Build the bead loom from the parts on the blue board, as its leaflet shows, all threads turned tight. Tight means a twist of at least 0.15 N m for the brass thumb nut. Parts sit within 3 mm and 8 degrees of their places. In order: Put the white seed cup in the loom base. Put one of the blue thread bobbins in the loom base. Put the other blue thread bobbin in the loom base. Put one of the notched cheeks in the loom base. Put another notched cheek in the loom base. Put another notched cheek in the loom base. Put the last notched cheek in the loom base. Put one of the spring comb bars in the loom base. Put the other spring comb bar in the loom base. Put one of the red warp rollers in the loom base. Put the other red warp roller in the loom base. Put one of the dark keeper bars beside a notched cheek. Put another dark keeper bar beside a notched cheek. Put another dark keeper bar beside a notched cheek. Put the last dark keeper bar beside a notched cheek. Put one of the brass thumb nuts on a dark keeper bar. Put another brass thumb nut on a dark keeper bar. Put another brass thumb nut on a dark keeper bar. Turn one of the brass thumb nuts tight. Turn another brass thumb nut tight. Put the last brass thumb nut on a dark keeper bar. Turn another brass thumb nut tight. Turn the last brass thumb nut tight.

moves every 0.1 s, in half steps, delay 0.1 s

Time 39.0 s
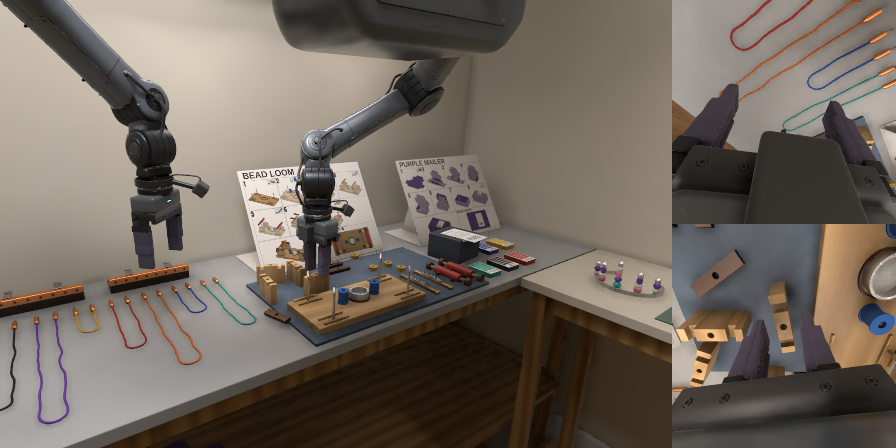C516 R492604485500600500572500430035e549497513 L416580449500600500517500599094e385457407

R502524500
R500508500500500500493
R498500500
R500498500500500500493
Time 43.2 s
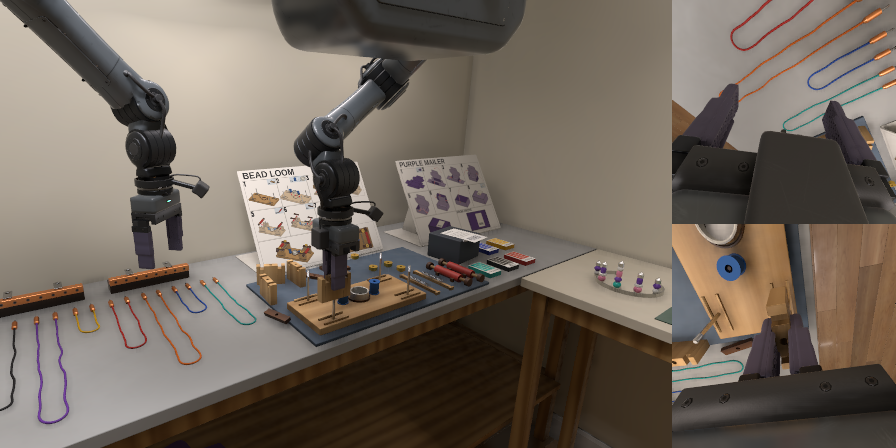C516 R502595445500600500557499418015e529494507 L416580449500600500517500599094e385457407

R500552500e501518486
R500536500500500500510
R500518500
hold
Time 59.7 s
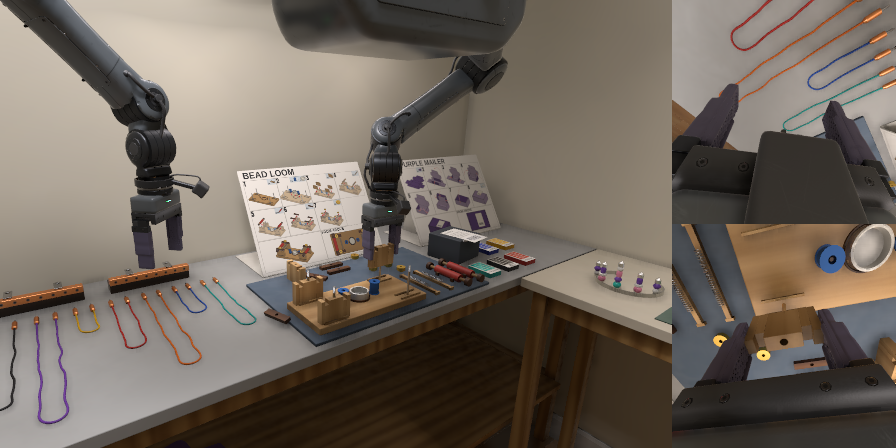C516 R531597495500600500417500444070e587484519 L416580449500600500517500599094e385457407

R500536500500500500510
R500518500e490506501
hold
hold
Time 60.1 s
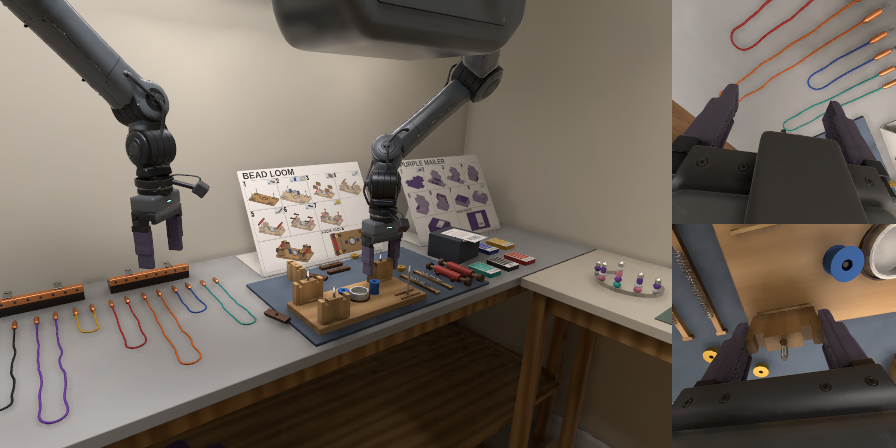C516 R531604495500600500418500443070e585487519 L416580449500600500517500599094e385457407

hold
hold
hold
hold
R500476502
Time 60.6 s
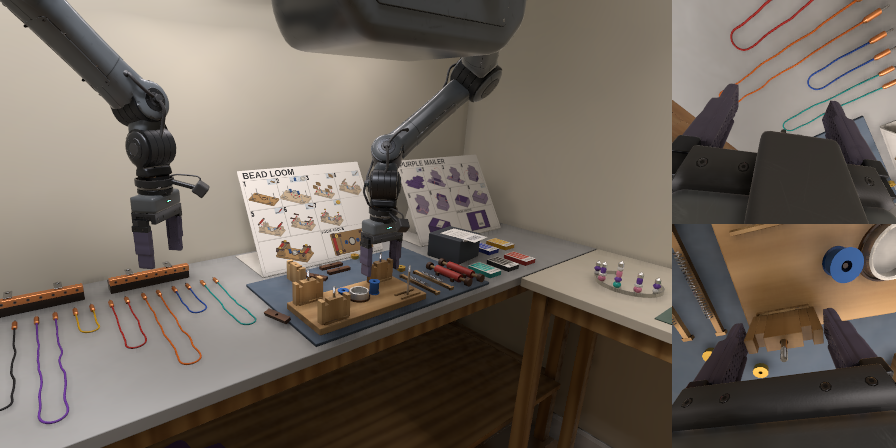C516 R531604495500600500417500443080e585487519 L416579449500600500517500599094e385457406

R498452502500500500495
R490452503
R474466502500500500493
R443478505
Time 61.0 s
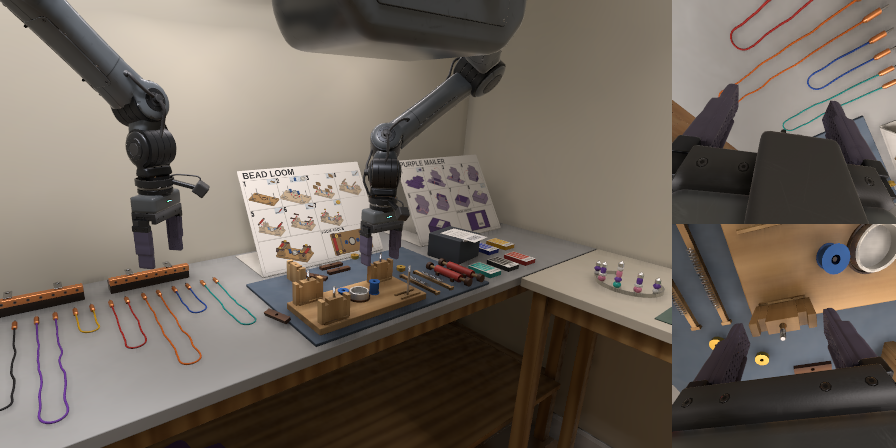C516 R529595496500600500417500444074e586483520 L416580449500600500517500599094e385457406

R417488506500500500493e423510511
R399496509e405514507
R395502510500500500493e400516499
R395506508
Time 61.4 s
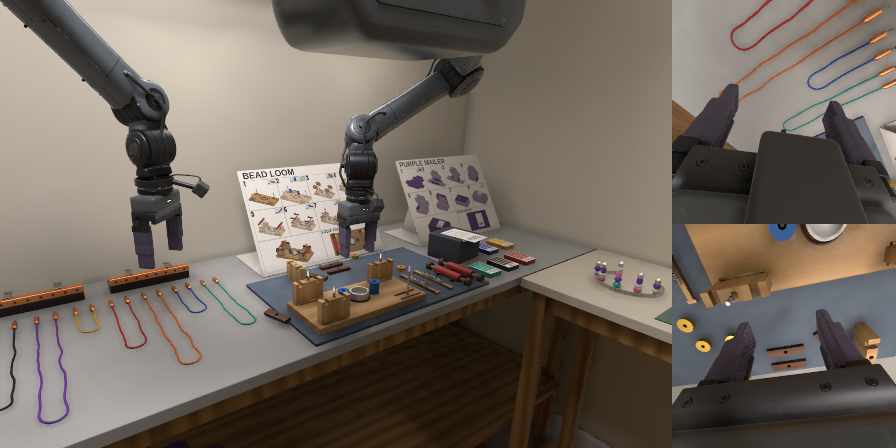C516 R510593498500600500417500444060e567486522 L416579449500600500517500599094e385457407

R395508508500498500493
R397512509
R403514509500500500493
R425514507
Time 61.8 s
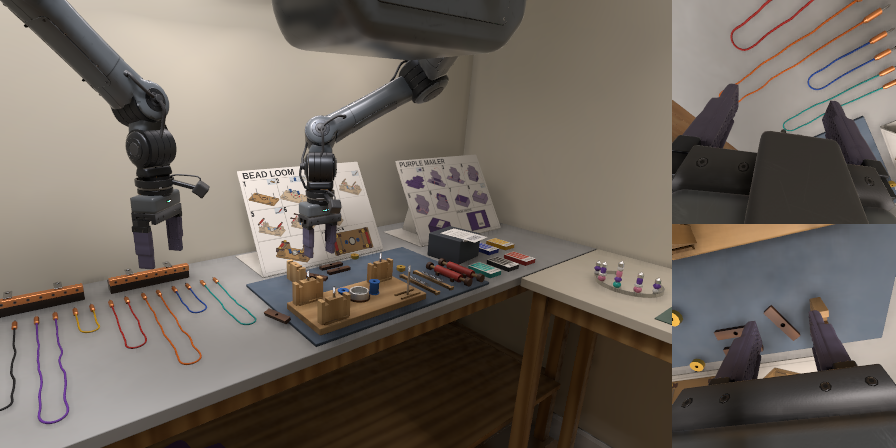C516 R487595500500600500418500443046e547490517 L416580449500600500517500599094e385457407

R451512504500500500493
R478506502
hold
hold
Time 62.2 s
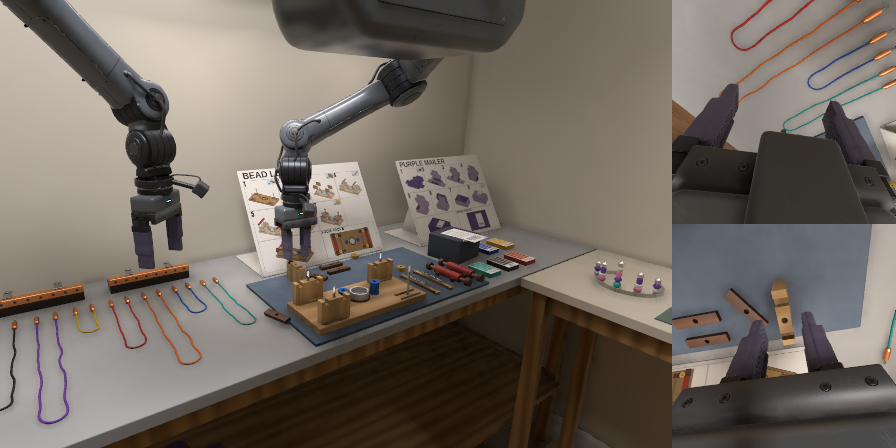C516 R478597500500600499418500443038e540491514 L416579449500600500517500599094e385456407

hold
R500524502e491506493
R500548502500500500493e485516485
R500552498
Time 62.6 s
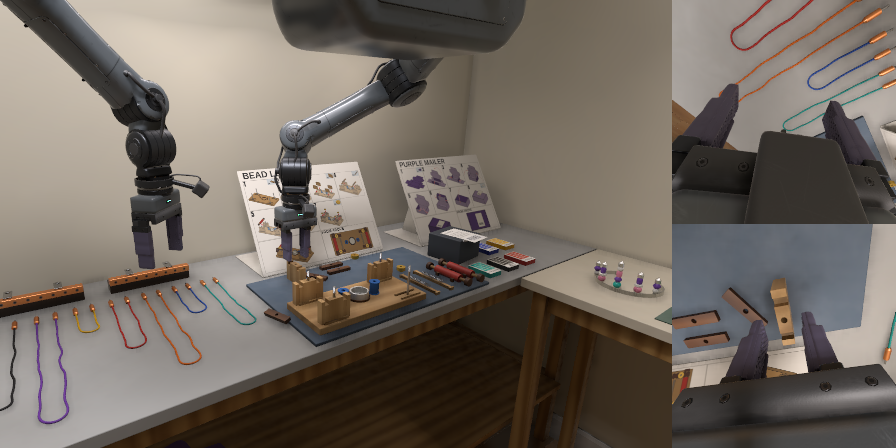C516 R478601501500600500418500443038e539492513 L416580449500600500517500599094e385457407

R500542498
R500524500
hold
R500500500502500500493
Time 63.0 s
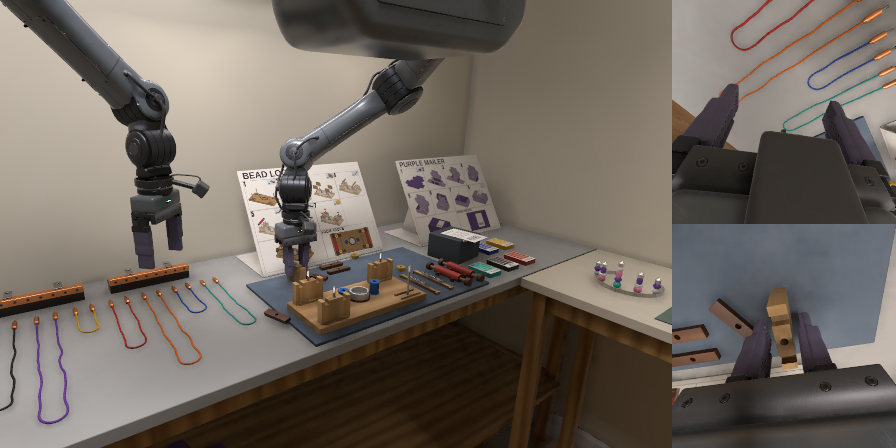C516 R478608500500600499418500443031e537495510 L416579449500600500517500599094e385457407

R500500500
R500500500500500500493
hold
R500500500500500500493
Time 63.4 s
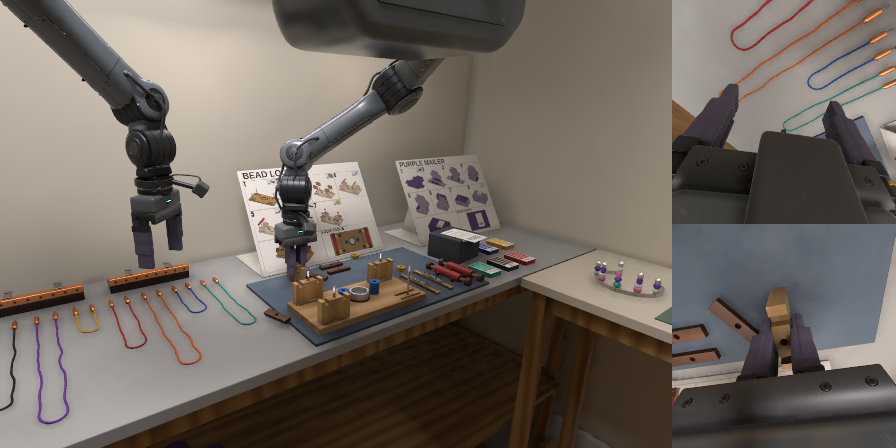C516 R478608500500600500418500443017e537495510 L416579449500600500517500599094e385457407

hold
hold
R502478498500496500500
R508456497500488500494
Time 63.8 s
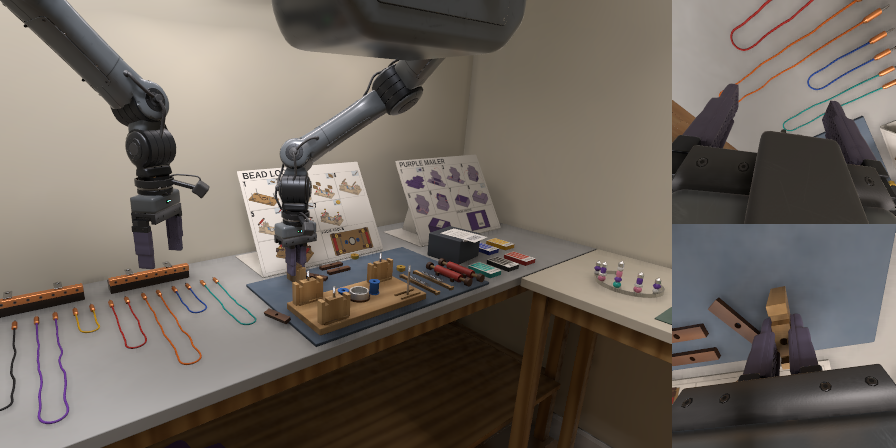C516 R478608500500600500418500443016e538495511 L416580449500600500517500599094e385457407

R523446494500478500500
R539446488500468500500e535464535
R550452482500464500500e537464534
R552462481498464498500
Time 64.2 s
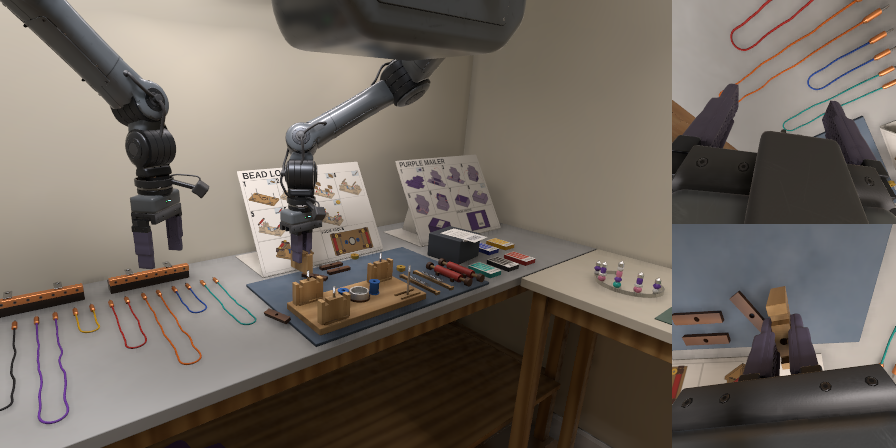C516 R484596498500600501431500428016e546487518 L416580449500600500517500599094e385457406

R554470479498462498500
R552474479500462500500
R554476479500464500500
R552478479500464500500
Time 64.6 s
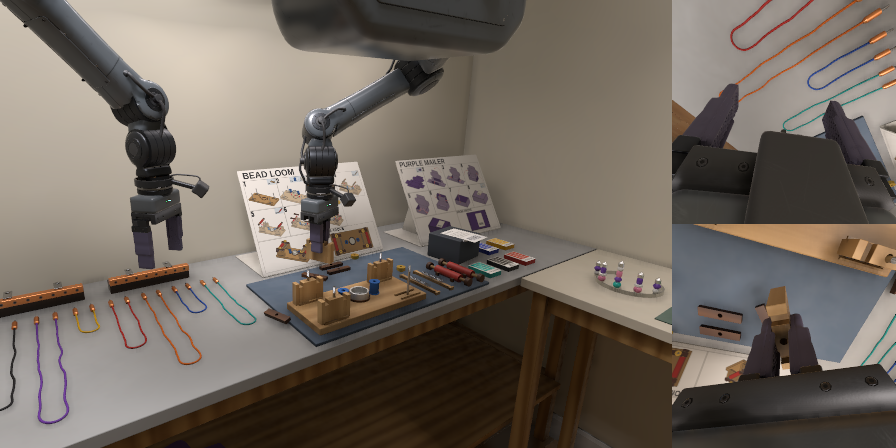C516 R496589493500600500454500411016e555482523 L416579449500600500517500599094e385457406

R552482481500462500500
R552484481500462500500e531478511
R552484481500464500500
R552484481500464498500
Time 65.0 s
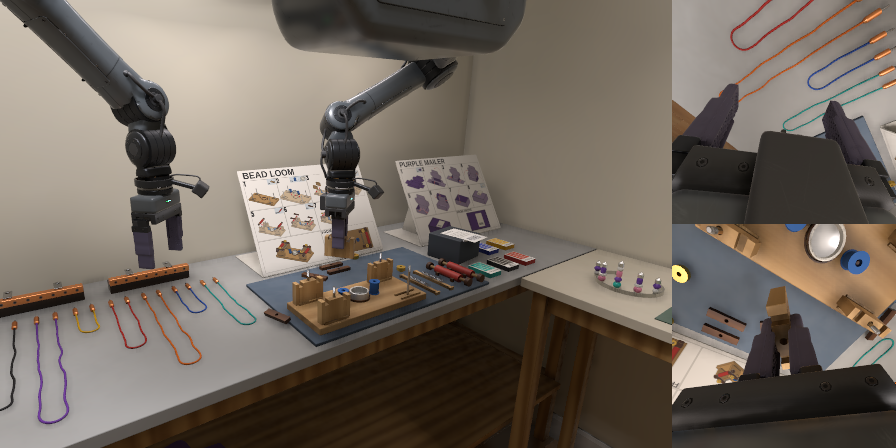C516 R508585489499600500481500402016e563478525 L416579449500600500517500599094e385456407

R554486479500464498500
R554486479498464500500
R556486479498462500500
R556488479500462500500
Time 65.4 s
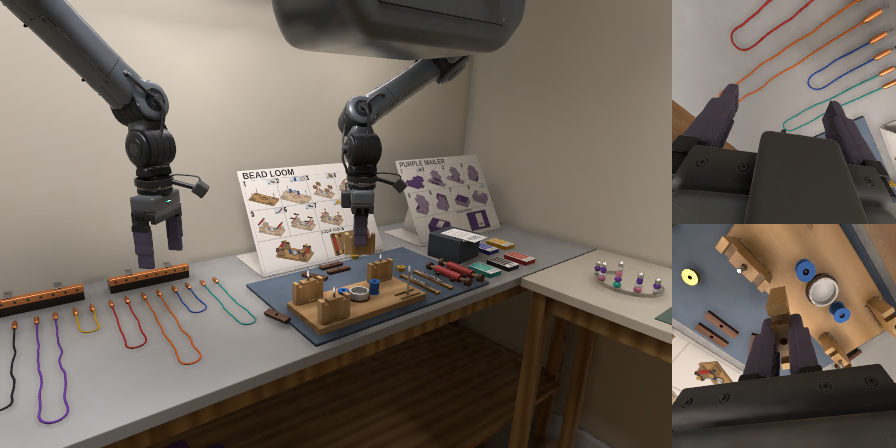C516 R520582484500600500509500400016e571475526 L416580449500600500517500599094e385457407

R556488479500464500500e538484501
R560490477500464500500e540484500
R562490476500464500500e555492493
R565492474500464500500e572504483
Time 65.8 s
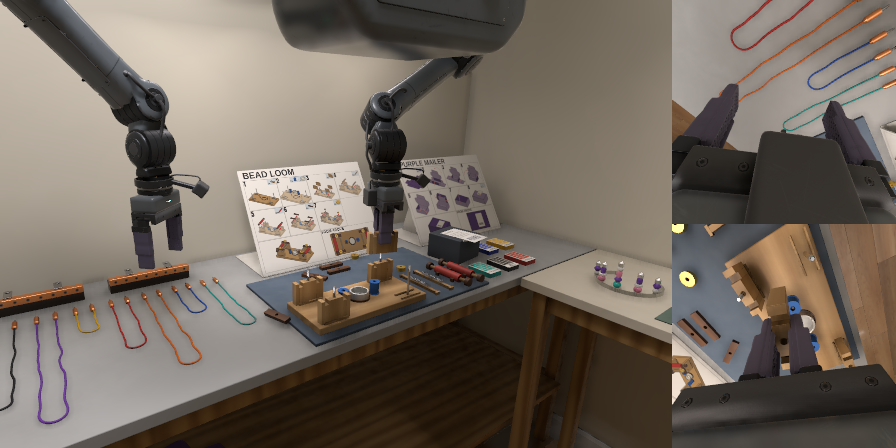C516 R533579480500600500537500407016e582472525 L416579449500600500517500599094e385457406

R558498477500468500500e568504480
R548504482500476500500e558506479
R527516490500486500500e542516478
R510528497
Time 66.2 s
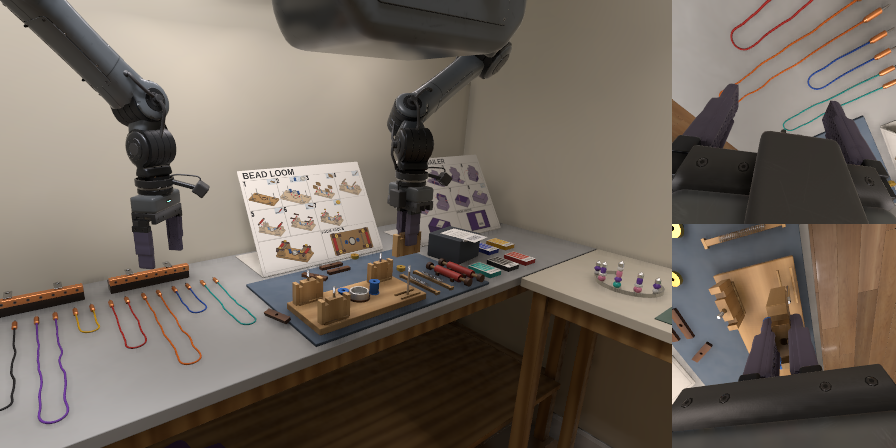C516 R545579475500600500556500417016e595474521 L416580449500600500517500599094e385457406

R500520500
hold
R500500500
hold
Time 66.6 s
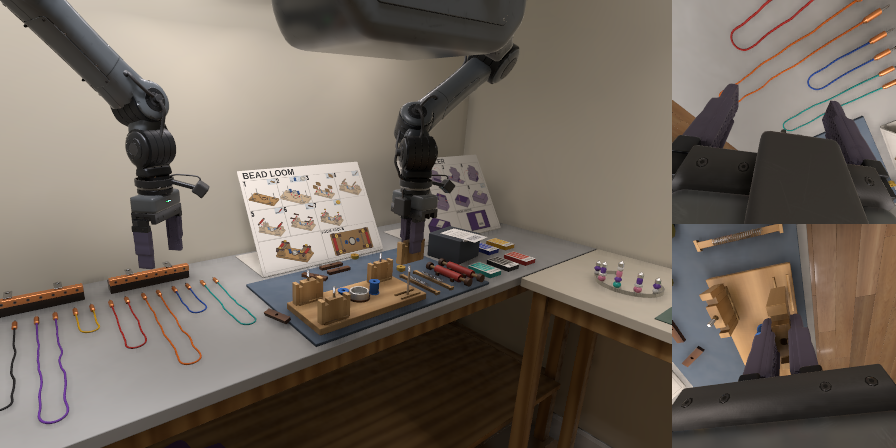C516 R545583475500600500557500418016e595476520 L416580449500600500517500599094e385457407

R500502500
R500508500
R500514500
R500514500
R500510500
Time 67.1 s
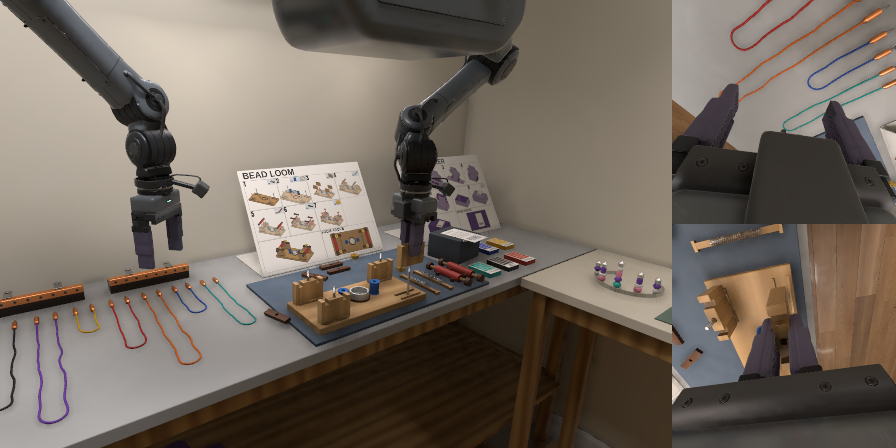C516 R545585475500600500557500418016e595477520 L416580449500600500517500599094e385457407

R500510500
R500510500
hold
hold
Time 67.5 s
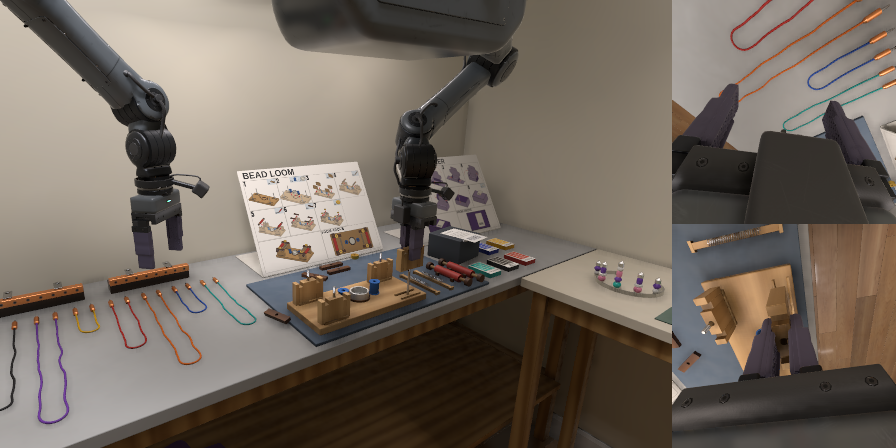C516 R545587475500600500557500418016e595478520 L416579449500600500517500599094e385457407

hold
R500520500
R500542500
R500556500
R500560500
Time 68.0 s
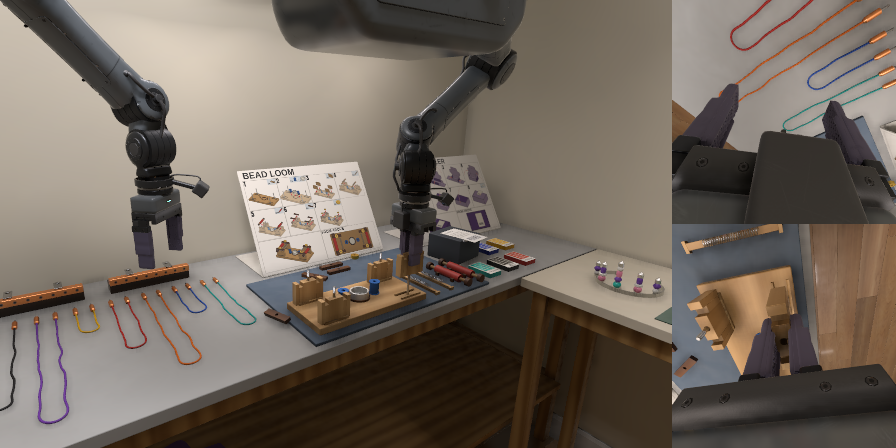C516 R545593475500600500557500418016e593482518 L416580449500600500517500599094e385457407

R500552500e480524496
R500536500500500500510
R500518502
hold
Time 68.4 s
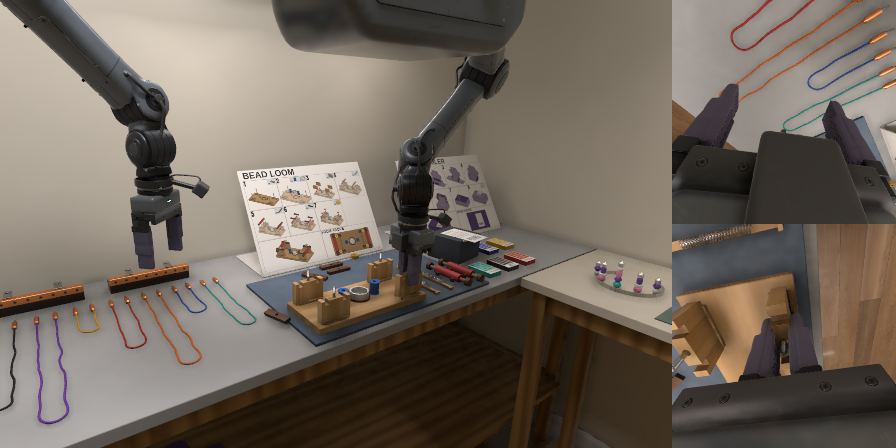C516 R545603475500600500557500418016e590486518 L416579449500600500517500599094e385457407

R500500500
hold
hold
R500474500
R500446500500498500500
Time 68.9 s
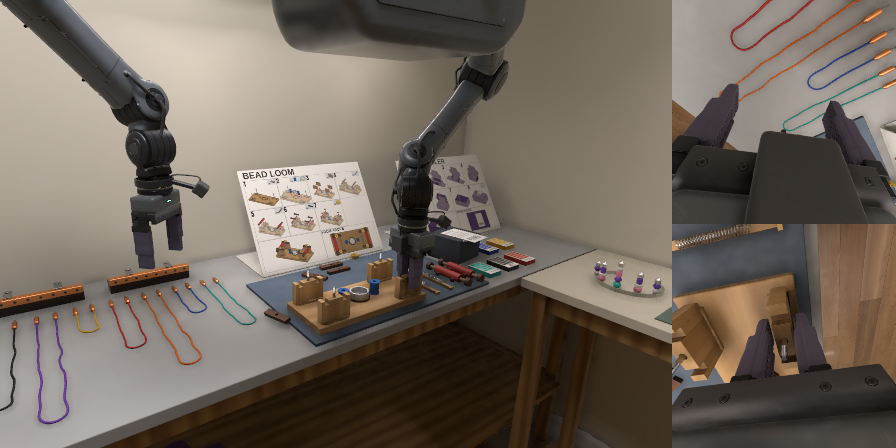C516 R545603475500600500557500418026e591485518 L416580449500600500517500599094e385457406

R502438502500492500500
R502438504500482500500
R505438509500472500500
R509436515500466500500e517454510
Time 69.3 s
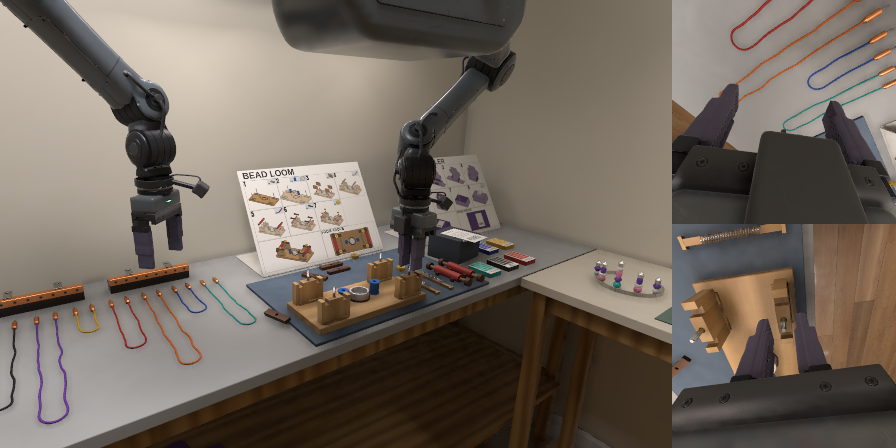C516 R545589475500600500565500424026e595477520 L416580449500600500517500599094e385457406

R512440519500464500500e526454504
R516446526500464500500e545464490
R521454530500464500500e552466483
R523462536500462500500
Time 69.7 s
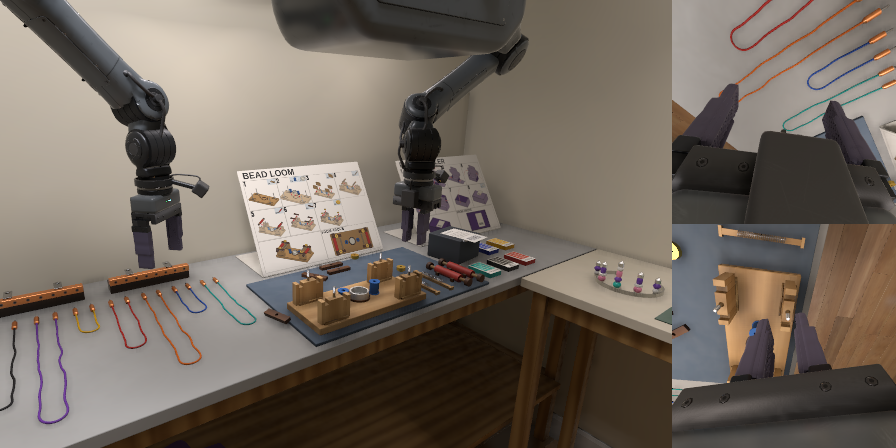C516 R548576480500600500583500444026e604468519 L416580449500600500517500599094e385457406

R522472542500462500500
R526482543500464500500
R528496545500464500500
R528510545500462500500
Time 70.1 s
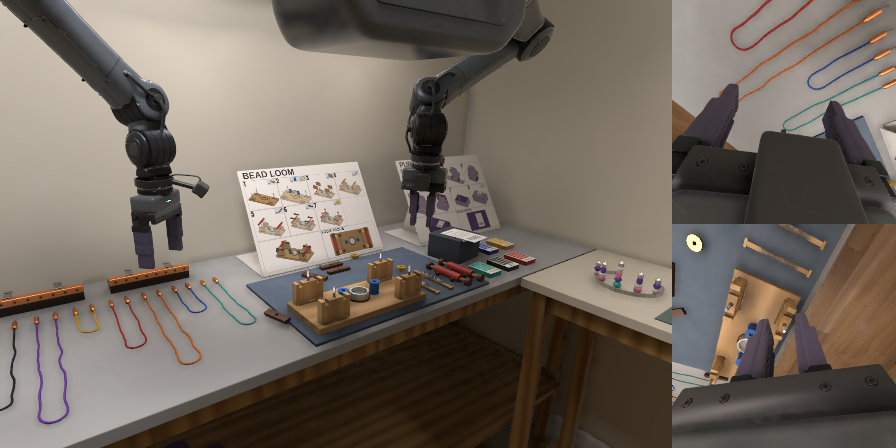C516 R554571489500600500595500470026e615461514 L416580449500600500517500599094e385457406

R526524543502462500500
R523534536502464500500
R519540530500462500500
R518544528500462500500
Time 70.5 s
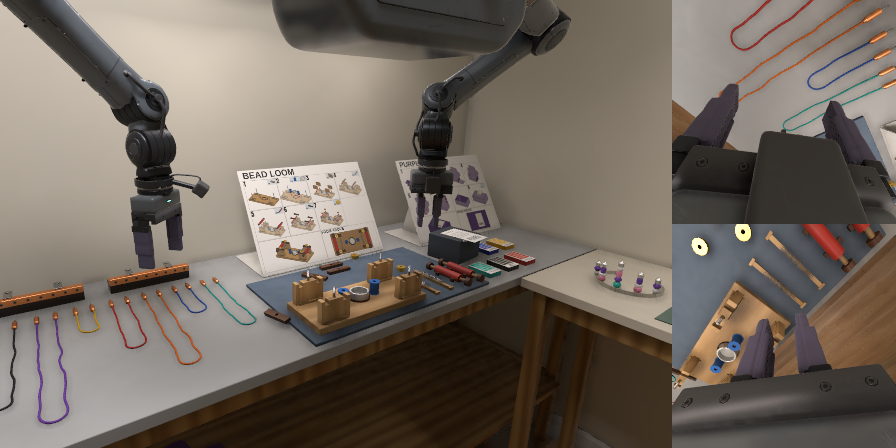C516 R559577498500600500600500499026e618460512 L416580449500600500517500599094e385457406

R516548526500462500500
R512552523500464500500
R510556521500464500500
R510558517500462500500
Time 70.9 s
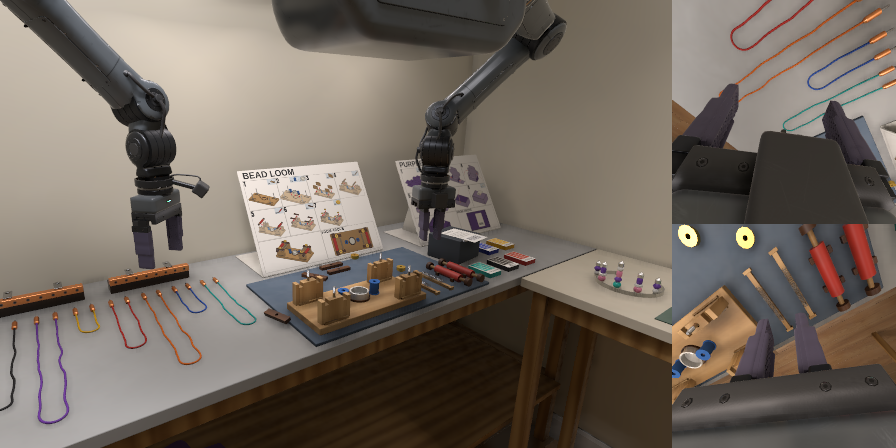C516 R563588504500600500596500527026e614464513 L416580449500600500517500599094e385457407

R511560515502464500500
R509560513500466500500
R507550509500472500500
R503534506500482502500e492522497
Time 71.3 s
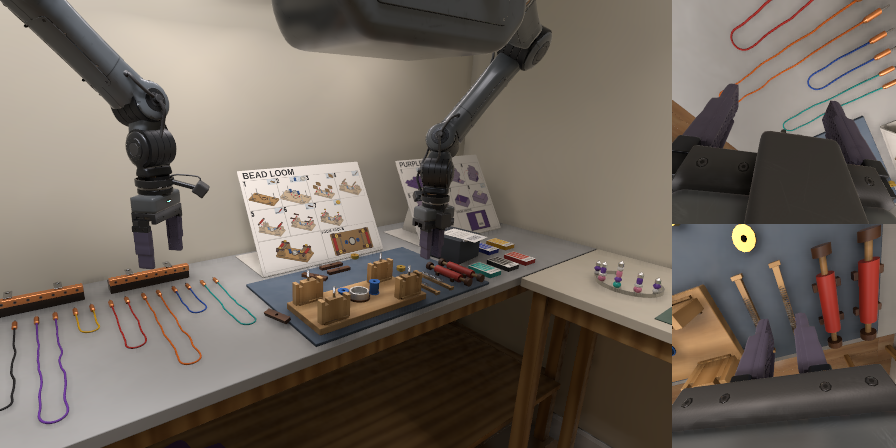C516 R565601507500600499586500552026e608470516 L416580449500600500517500599094e385457407

R502518504500492502500
hold
R498500502502500500500
hold
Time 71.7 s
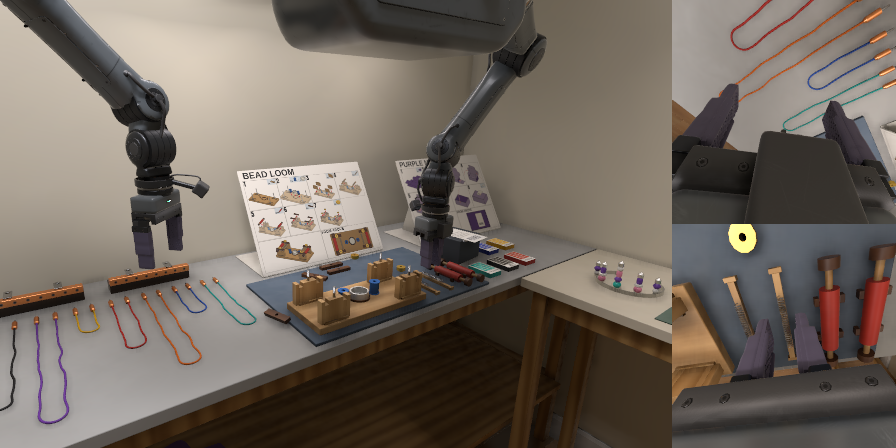C516 R565604508500600500582501557026e608472515 L416579449500600500517500599094e385457407

hold
R502520500
R502542498
R498544496
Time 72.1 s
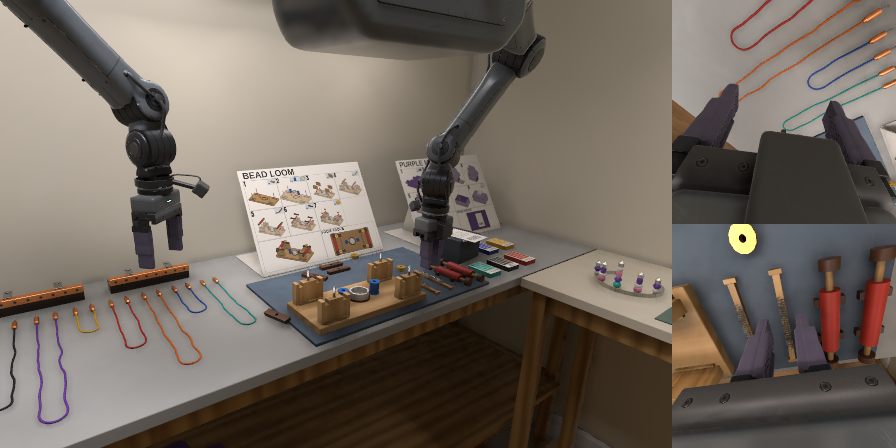C516 R565608508500600500582500557026e606475515 L416580449500600500517500599094e385457407

R498536500
R500520502
hold
hold
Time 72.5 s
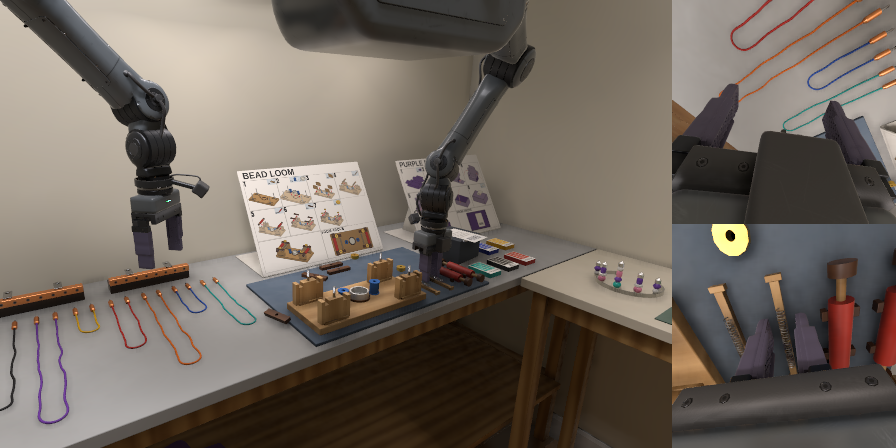C516 R565614507500600500582500557026e603479515 L416579449500600500517500599094e385457407

R500500500500500500493
R500500500
R500500500500500500493
hold
R500500500500500500493
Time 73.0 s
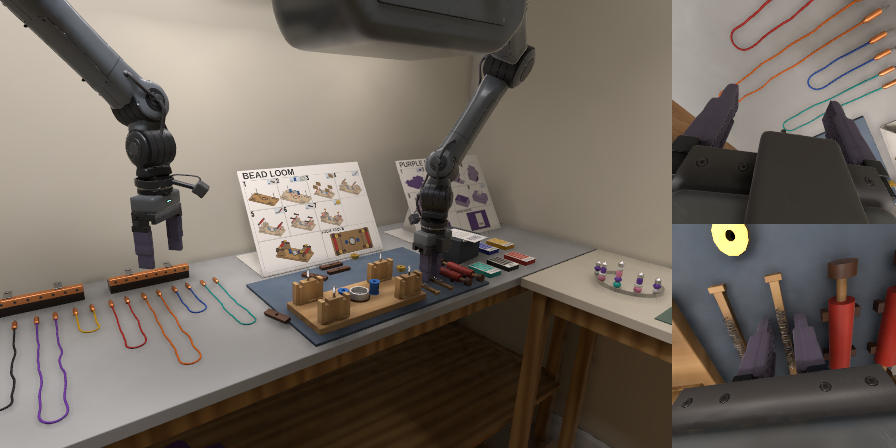C516 R565614507500600500582500557019e603479515 L416580449500600500517500599094e385457407

hold
hold
hold
R500500500500500500494
R500500500500500500496
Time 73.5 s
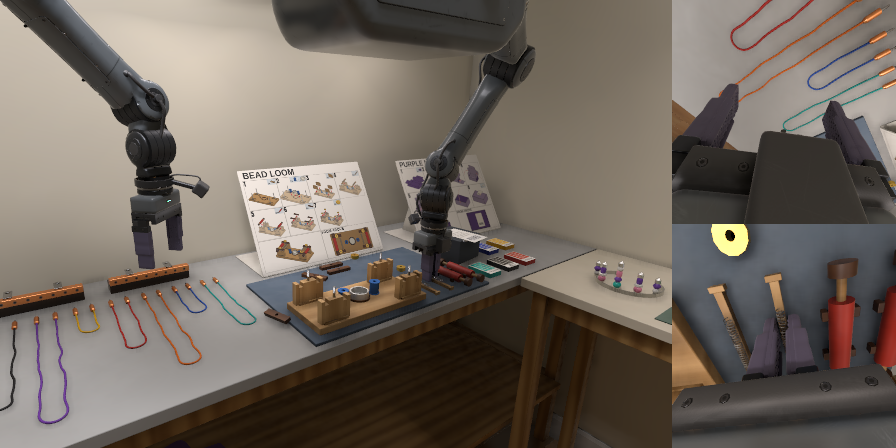C516 R565614507500600500582500557008e603479515 L416580449500600500517500599094e385457407

R500500500500500500497
hold
hold
hold
R500476500
